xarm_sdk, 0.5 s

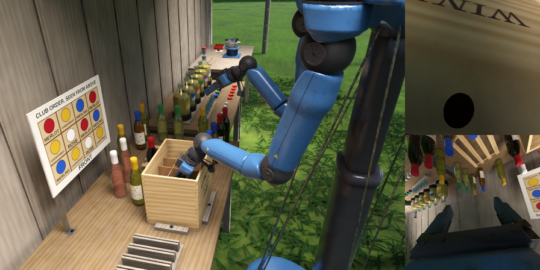R 443 -392 453, 70 -34 -63, 44 90 0, 94. L 527 -15 186, 52 -1 -86, -1 100 -1, 20. Base. Camera 200 920 922, 20 -86 -47, -98 -22 -2
right.set_servo_cartesian([442.8, -392.4, 453.4, -179.8, 51.2, 154.1])
right.set_gripper_position(850)
left.set_servo_cartesian([526.9, -15.5, 186.4, -179.2, 31.0, -179.3])
left.set_gripper_position(181)
base.move(0.0, 0.0, 0.0)

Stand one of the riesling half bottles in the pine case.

right.set_servo_cartesian([446.8, -383.2, 444.5, -192.2, 50.0, 141.7])
right.set_gripper_position(488)
left.set_servo_cartesian([526.3, -11.4, 230.3, -179.2, 31.0, -179.3])
base.move(0.1, 0.1, 0.0)
